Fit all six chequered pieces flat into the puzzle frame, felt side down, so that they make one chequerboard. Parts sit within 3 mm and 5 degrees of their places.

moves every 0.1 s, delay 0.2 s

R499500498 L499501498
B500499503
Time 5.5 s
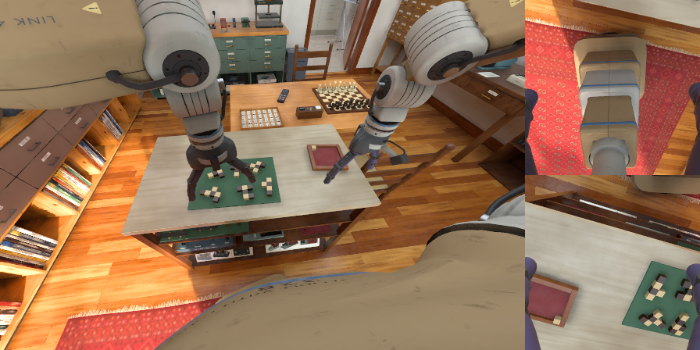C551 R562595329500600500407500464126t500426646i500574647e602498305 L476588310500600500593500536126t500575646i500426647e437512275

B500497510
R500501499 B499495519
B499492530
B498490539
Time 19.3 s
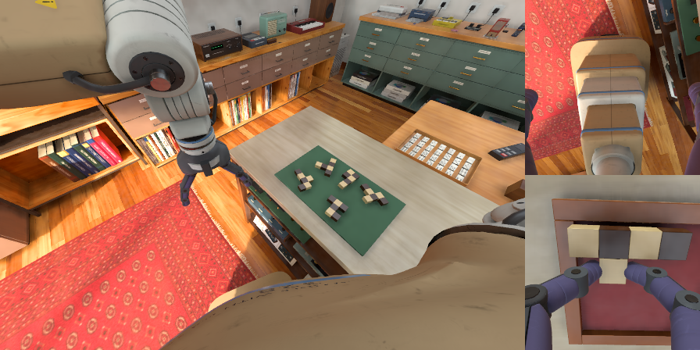C552 R665632254496600498445499583016t500484645i500517646e630514256 L473587306500600500593500536126t500575646i500426647e427509270

R499504498
R499505498
R498505498
R498505498
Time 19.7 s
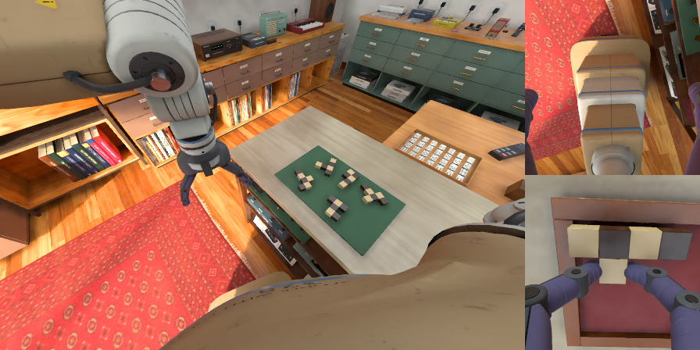C552 R666634254496600498444499583016t500484645i500517646e631516256 L473587306500600500593500536126t500575646i500426647e427509270

R498505499
R498505499
R498505497
R498505496
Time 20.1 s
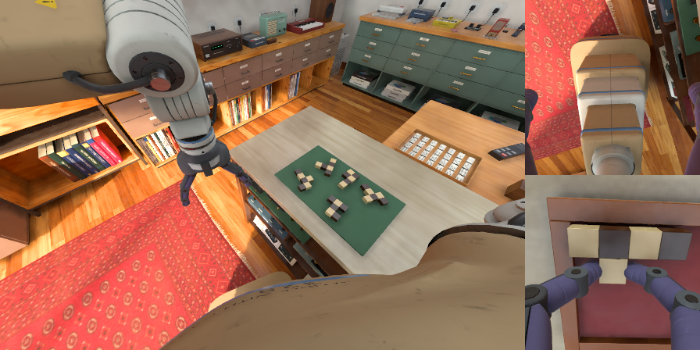C552 R666636254495600498444499583016t500484645i500517646e631517256 L473587306500600500593500536126t500575646i500426647e427509270

R498504496
hold
hold
hold
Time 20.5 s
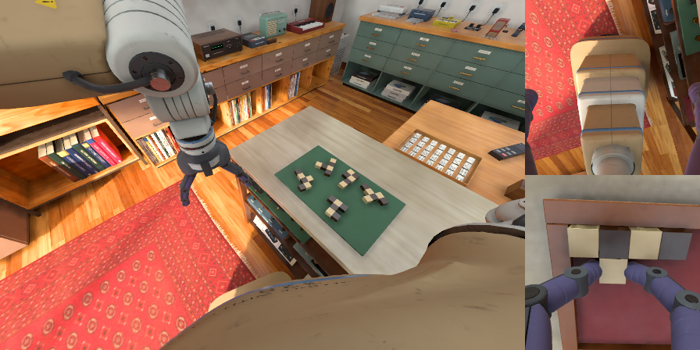C552 R665638254496600498444499583016t500484645i500517646e632519256 L473587306500600500593500536126t500575646i500426647e427509270

Rt500514494i500478490
Rt500499500i500499500
Rt500498500i500502500
Rt500498500i500502500
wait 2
R498495498
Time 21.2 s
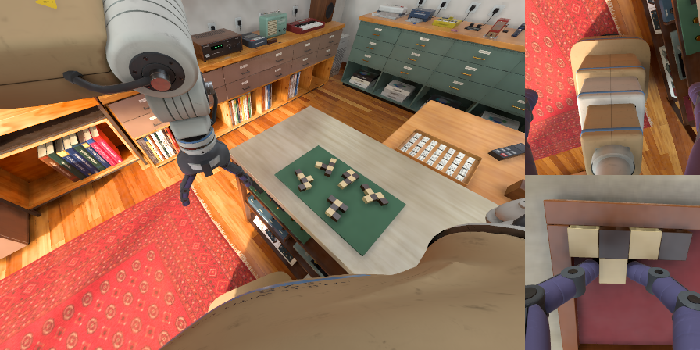C552 R665638253496600498444499583022t500481645i500520646e632519256 L473587306500600500593500536126t500575646i500426647e427509270

R498484498
R499479502
R498482508t500499500i500501500
R497488520t500498500i500502500
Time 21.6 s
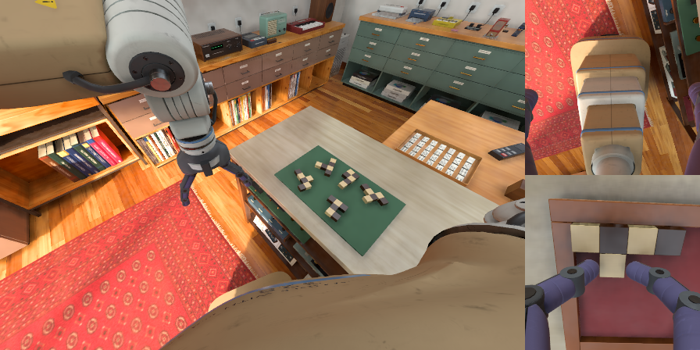C552 R665632254496600498444500583022t500481645i500519646e630514256 L473587306500600500593500536126t500575646i500426647e427509270

R496491532500499500500t500498501
R494493542501498500500t500498501i500502501
R489496546501498500500
R485498546500498500500
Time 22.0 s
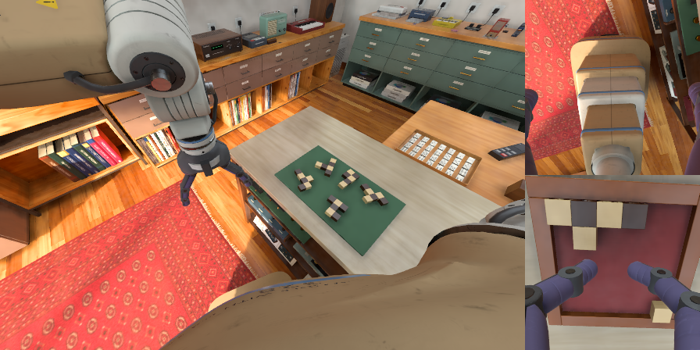C552 R664628267496600498443499582026t500478646i500521646e628510261 L473587306500600500593500536126t500575646i500426647e427509270

R482499544500498499500
R478500542501498499500
R474500540501497500500
R469500537501497500500
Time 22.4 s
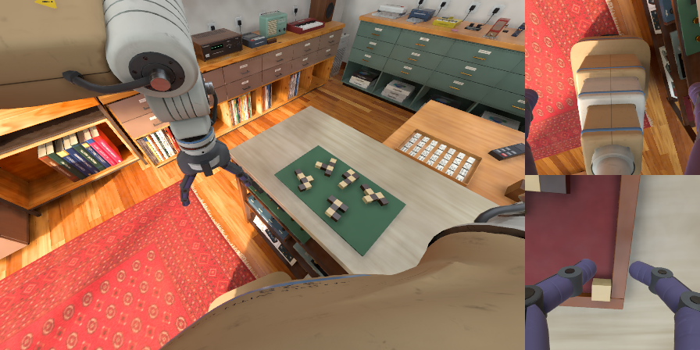C552 R657627286497600498441500581028t500478646i500522647e626508267 L473587306500600500593500536126t500575646i500426647e427509270

R465500535
R462500532500498499500
R458501529500498499500
R454501526500498499500e500516522
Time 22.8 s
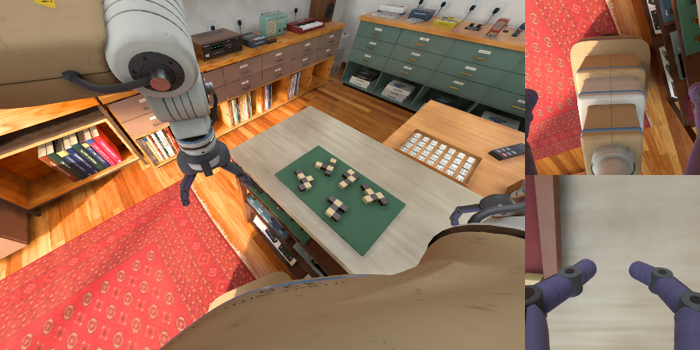C552 R644627302498600498438500579028t500478646i500522647e625508272 L473587306500600500593500536126t500575646i500426647e427509270

R449500525501497500500
R445500522501497500500
R441500520
R436500517500498499500
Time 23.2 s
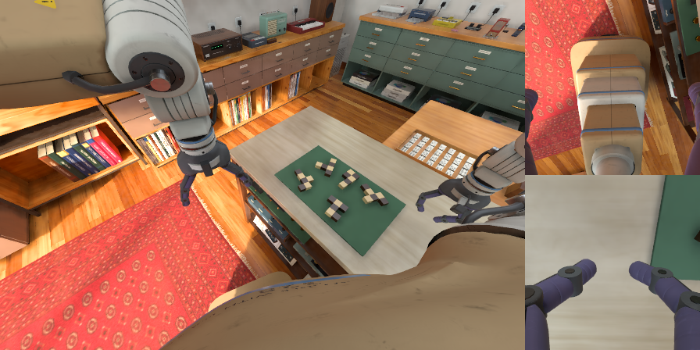C552 R624627313498600499436500577028t500478646i500522647e625510277 L473587306500600500593500536126t500575646i500426647e428509270

R433500514500497499500
R442500510
R462500505e506563510
R477499501
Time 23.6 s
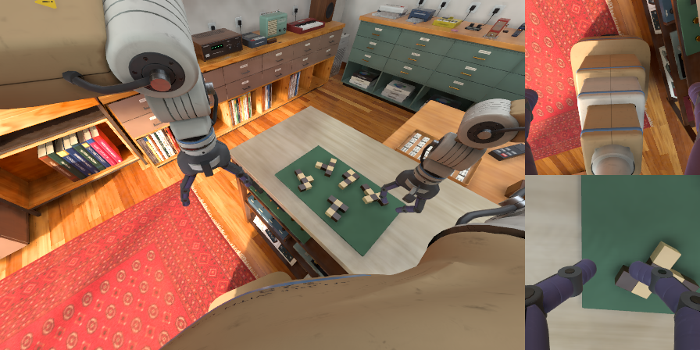C552 R598628320499600499433501575028t500478646i500522647e626525285 L473587306500600500593500536126t500575646i500426647e428509270

R482499499e499548505
R482500499e496536507
R481500501501499500500e492522513
R480501501e491513515
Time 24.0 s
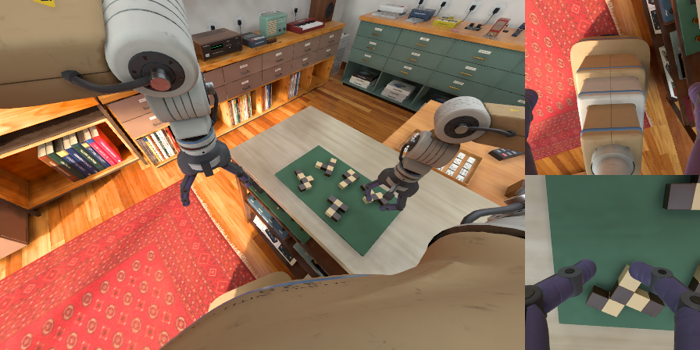C552 R590627321499600499434500575028t500478646i500522647e626542286 L473587305500600500593500536126t500575646i500426647e428509270

R481500501e491507515
R481499501500499500500e490504516
R468501500e483503525
R450503501500499499500e471506538
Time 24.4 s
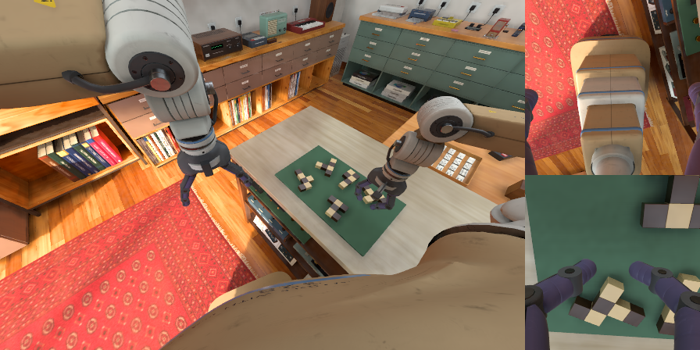C552 R583628322499600499433500574028t500478646i500522647e623545292 L473587306500600500593500536126t500575646i500426647e428509270

R446505501501499499500e465506540
R457508499e471503529
R473508497500499500500e484501515
R487506497e494500505
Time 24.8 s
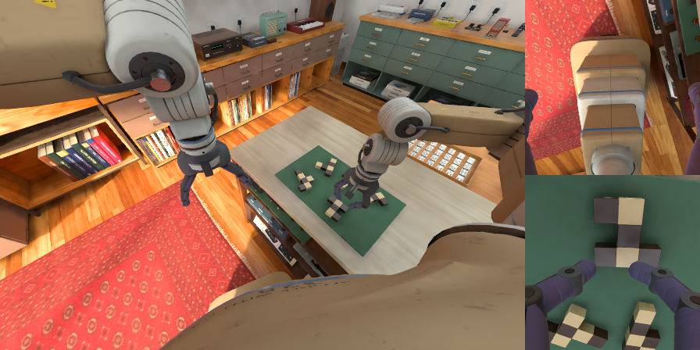C552 R565630323500600500432500573028t500478646i500522647e610547307 L473587305500600500593500536126t500575646i500426647e428509270

R496504497e502501498
R498502497e505500496
hold
hold
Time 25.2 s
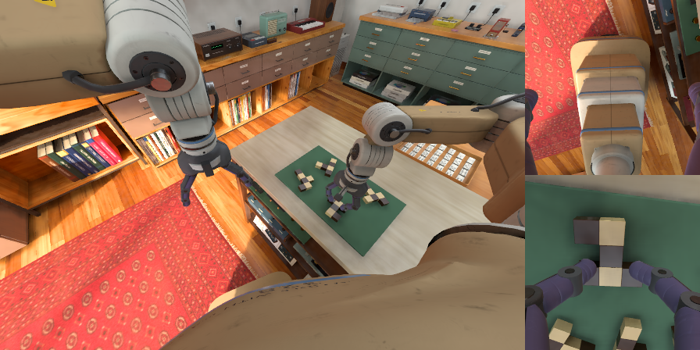C552 R562632323500600500431500572028t500478646i500522647e607546309 L473587305500600500593500536126t500575646i500426647e428509270

hold
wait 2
R499499496
hold
hold
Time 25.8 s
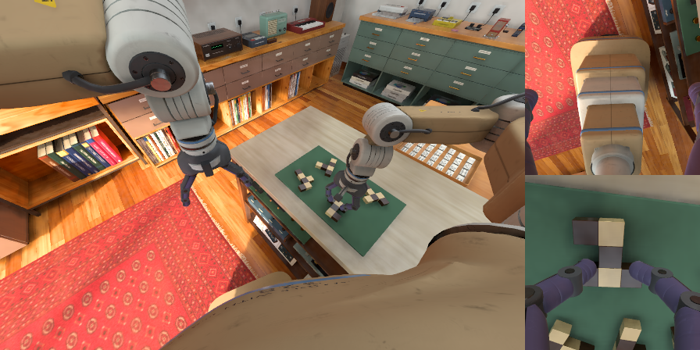C552 R562632323500600500431500572028t500478646i500522647e608546309 L473587305500600500593500536126t500575646i500426647e428509270

hold
R497504497t500497500i500503500
R497508496
R498512496t500497500e499500500
R498514497e501501499
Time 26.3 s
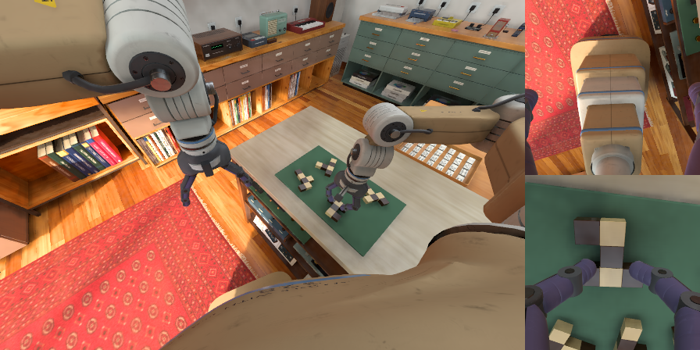C552 R562633323500600500431500572030t500476646i500523647e607547309 L473587305500600500593500536126t500575646i500426647e428509270

R498512498
R498508497
hold
R498501497
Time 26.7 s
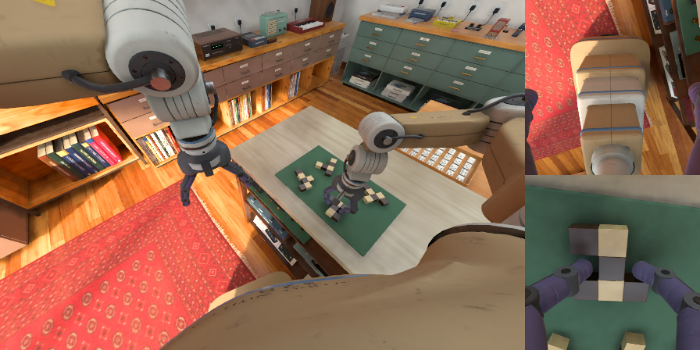C552 R562638322500600500431500572034t500474646i500525647e607548310 L473587305500600500593500536126t500575646i500426647e428509270

hold
hold
Rt500505500i500494500
hold
Rt500505500i500494500
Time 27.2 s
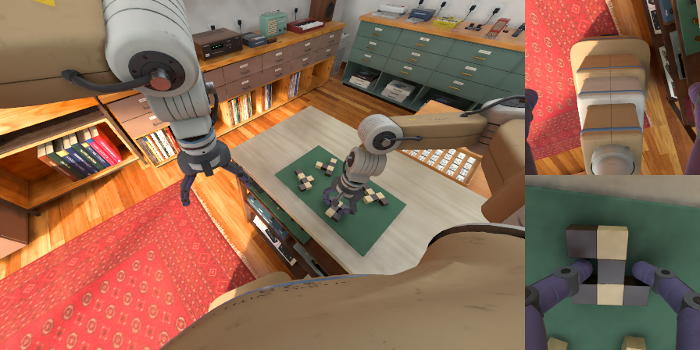C552 R562639322500600500431500572032t500475646i500524647e607548310 L473587305500600500593500536126t500575646i500426647e428509270

Rt500505500i500494500
Rt500505500i500494500
Rt500501500i500494500
Rt500510496i500484493
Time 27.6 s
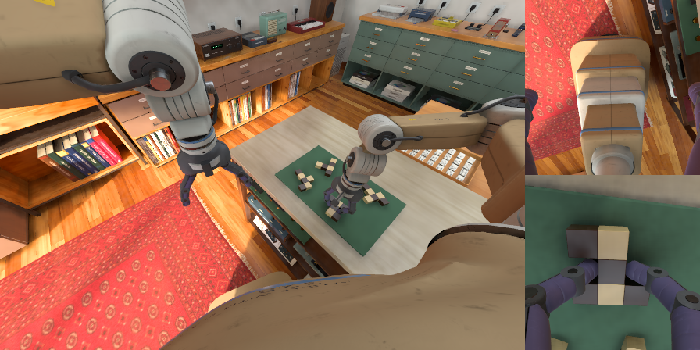C552 R562639322500600500431500572020t500481647i500518648e607548310 L473587305500600500593500536126t500575646i500426647e428509270

Rt500521490i500469483
R498498497t500530483i500460473
R498490497t500529484i500461475
R500481497500501499500t500530485i500460475e507486497
R509479496500503499500t500529485e512482492
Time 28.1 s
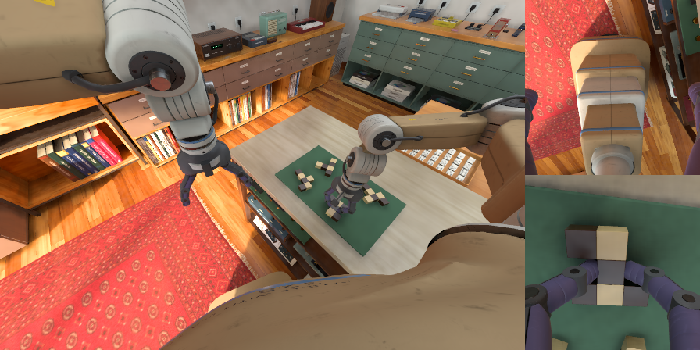C552 R562638322500600500431500572016t500483645i500515646e607547310 L473587305500600500593500536126t500575646i500426647e428509270

R521481495500506500500e523483481
R542485494499512500500
R560488492499517500500
R573491488500521500500
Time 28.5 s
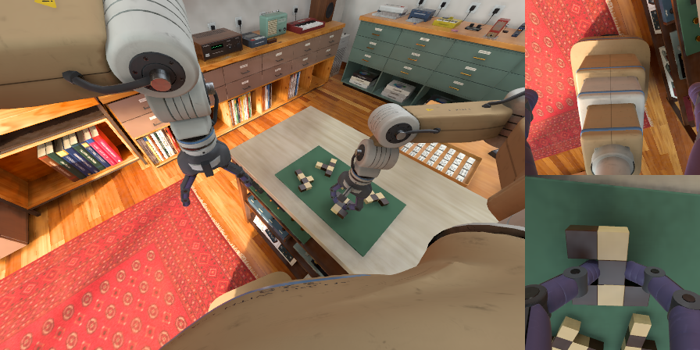C552 R569630322500600500435499576016t500483645i500515646e615540303 L473587305500600500593500536126t500575646i500426647e428509270

R575495485500522499500
R576498483499524499500
R572499481500524499500e515492454 Le522503501
R570499479500524499500e509486463
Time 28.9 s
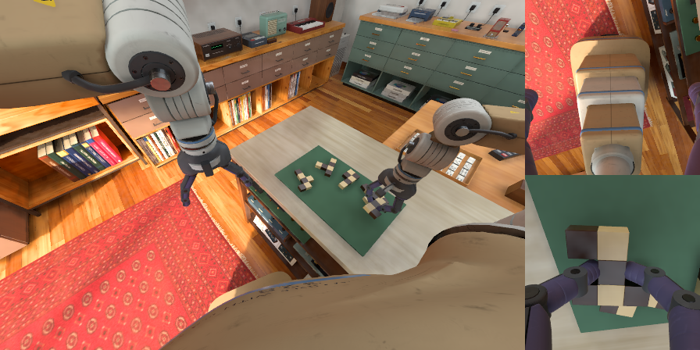C552 R598627318499600500461500592016t500483645i500515646e631539276 L473587305500600500593500536126t500575646i500426647e427509270

R567499477500524499500
R563499475501524499500
R560500472501524499500
R555500470500523499500
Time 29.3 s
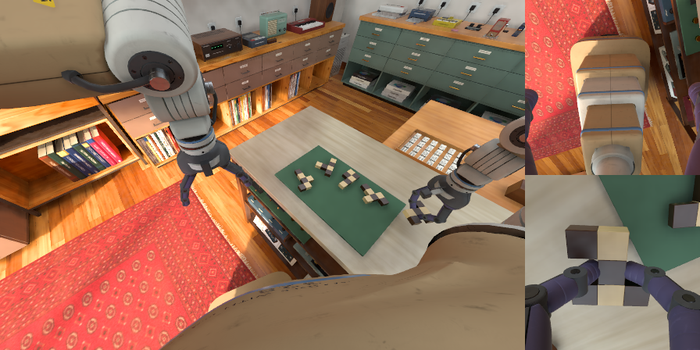C552 R627627310499600499494501600016t500483645i500515646e634533258 L473587306500600500593500536126t500575646i500426647e427509270

R550500469500523499500
R548499466500524499500
R544499463500524499500
R540500461500524500500
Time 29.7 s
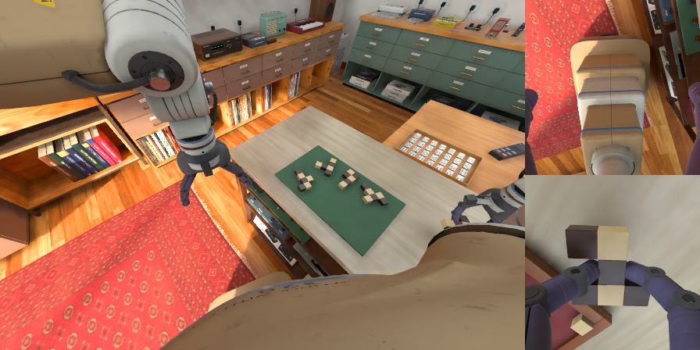C552 R651627299499600500528500596016t500483645i500515646e634531249 L473587306500600500593500536126t500575646i500426647e427509270

R536500460500523500500
R532501457500523500500
R528501455500524499500
R522503456500522499500
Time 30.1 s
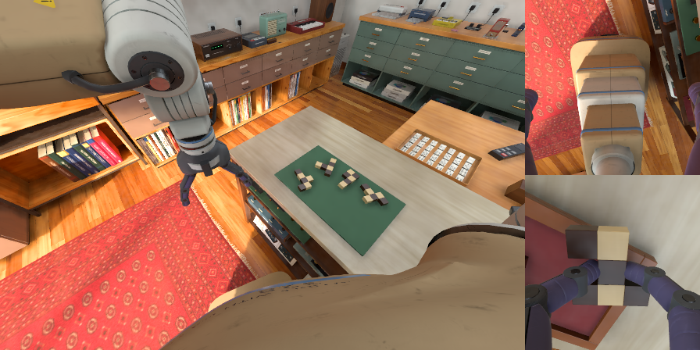C552 R668627283499600500558501581016t500483645i500515646e633531244 L473587306500600500593500536126t500575646i500426647e427509270

R516504460500519500500
R510506469500514500500e503520516
R504507478499510500500e504522519
R498507489e505516523
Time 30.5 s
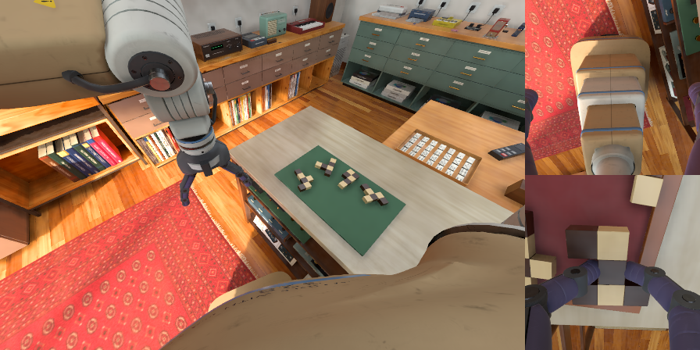C552 R679628267499600500579500561016t500483645i500515646e633534239 L473587306500600500593500536126t500575646i500426647e427509270

R495506495
hold
hold
hold
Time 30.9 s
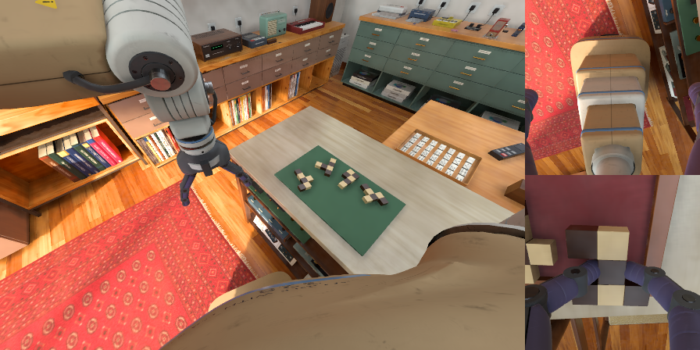C552 R680631264499600500583501556016t500483645i500515646e633536240 L473587306500600500593500536126t500575646i500426647e427509270

R494502498501501500500
R493503499502501500500
R493504499
R493505498
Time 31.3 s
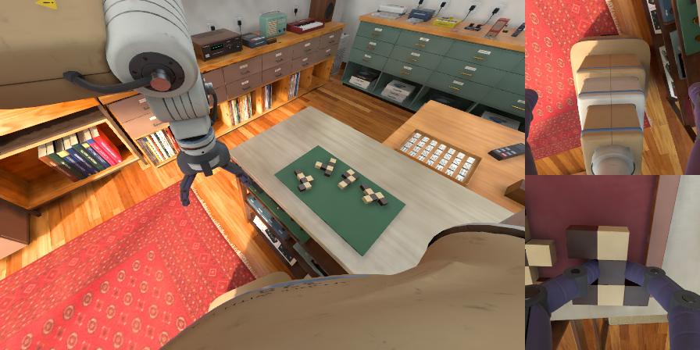C552 R680631264500600501583499556016t500483645i500515646e633536239 L473587306500600500593500536126t500575646i500426647e427509270

R493505498
R494505498
R494506498
R493506498
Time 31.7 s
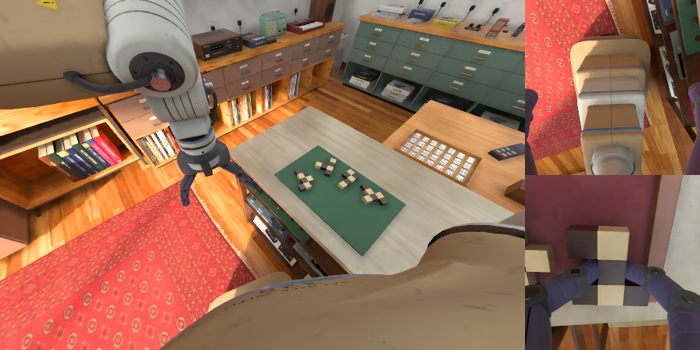C552 R680633264500600501583499556016t500483645i500515646e633537239 L473587306500600500593500536126t500575646i500426647e427509270

R493506498
R493506497
R494506497
R493506497
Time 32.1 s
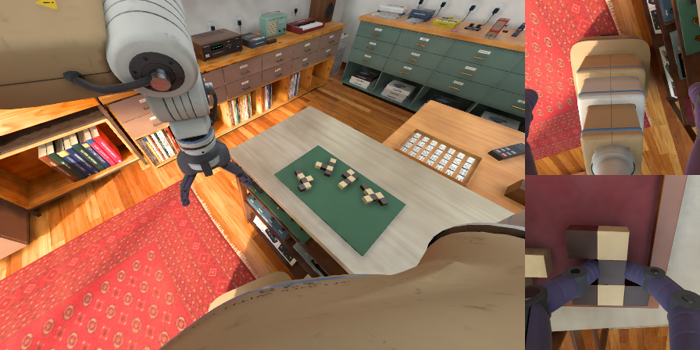C552 R680635264500600501583499556016t500483645i500515646e633539239 L473587306500600500593500536126t500575646i500426647e427509270

R494506497
R494506497
R494504497
hold
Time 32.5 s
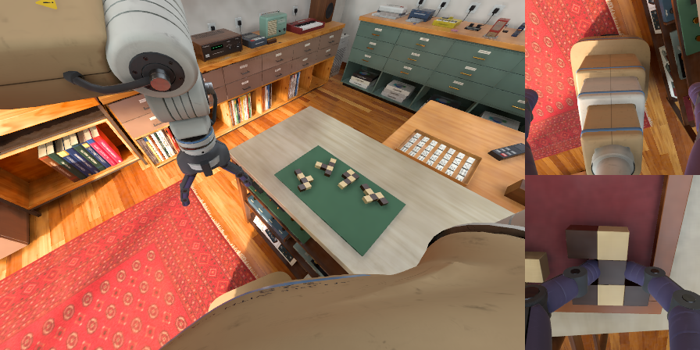C552 R680638264500600501583499556016t500483645i500515646e633540240 L473587306500600500593500536126t500575646i500426647e427509270

R493501497
hold
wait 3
R493502499
hold
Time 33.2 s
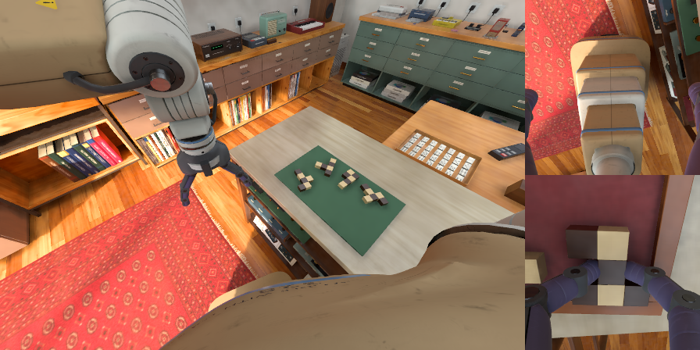C552 R680638264500600501583499556016t500483645i500515646e633541240 L473587306500600500593500536126t500575646i500426647e427509270

R493500498
hold
R493501498 L497502495
hold
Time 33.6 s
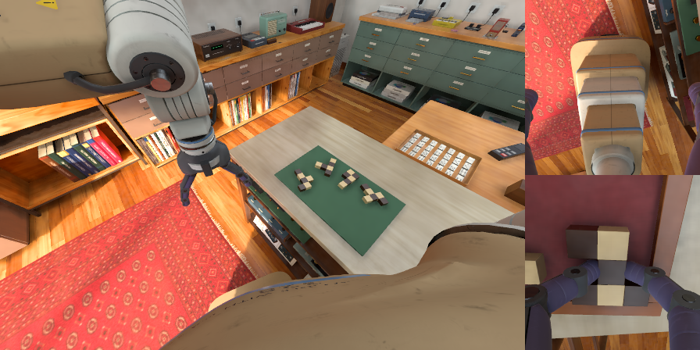C552 R680638264500600501583499556016t500483645i500515646e633541240 L473587306500600500593500536126t500575646i500426647e427509270

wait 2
Rt500527486i500461476
Rt500514495i500479491
Rt500499500i500500501
Rt500498500i500502500
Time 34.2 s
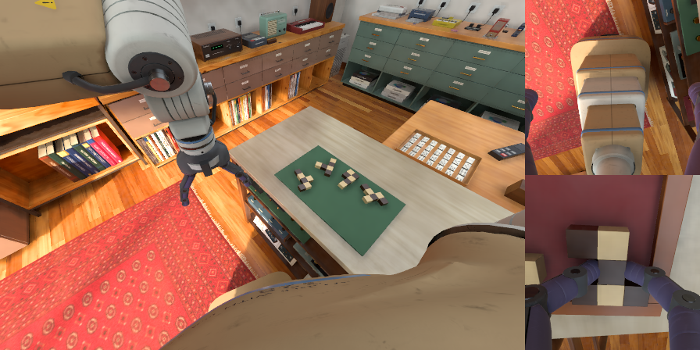C552 R680638265500600501583499556017t500482646i500516647e633541240 L472587306500600500593500536126t500575646i500426647e427509270

Rt500496500i500504500
hold
hold
R492501497t500501500i500503500 L498502495
Rt500501500
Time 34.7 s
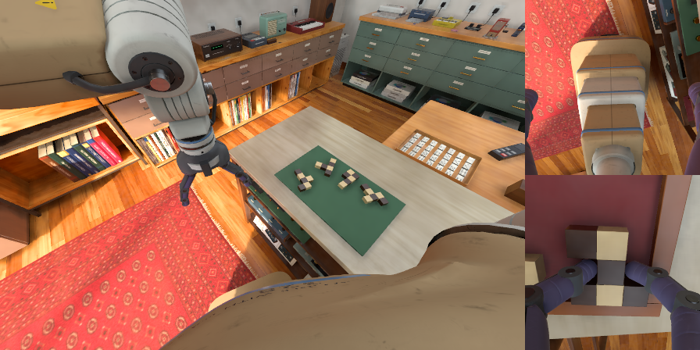C552 R680638265500600501583499556025t500478646i500519647e633541240 L472587306500600500593500536126t500575646i500426647e427509270

R493494497t500500501
R494484498t500499500
R491480501500499501500
R487485507500497501500
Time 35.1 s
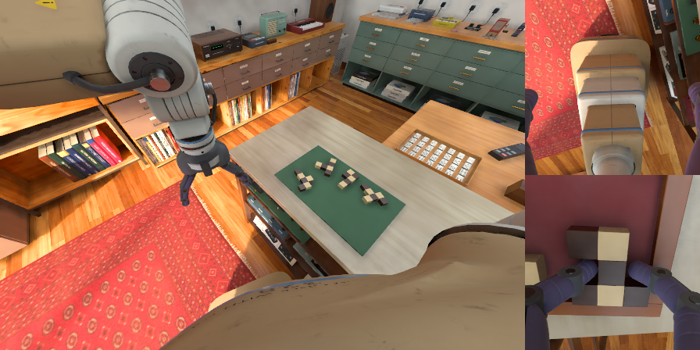C552 R680636265500600501583499556027t500478646i500522647e633538239 L472587306500600500593500536126t500575646i500426647e427509270

R481489519500495501500
R474492532500492501500
R467494541500489501500
R462496546500486501500
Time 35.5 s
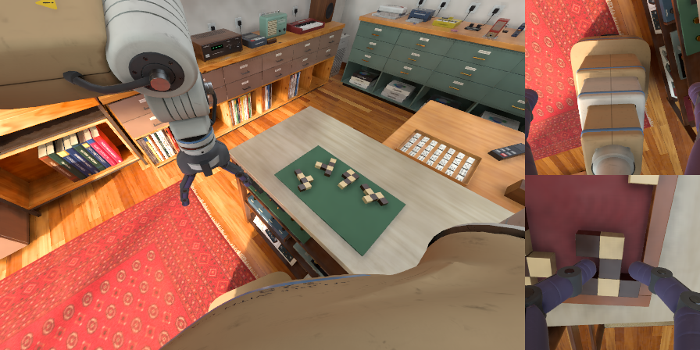C552 R676629271500600501580499560028t500478646i500522647e633535239 L472587306500600500593500536126t500575646i500426647e427509270

R459498546500486501500
R458500546500486501500 L498502495
R457500545500486501500e504501545
R455500543500485501500
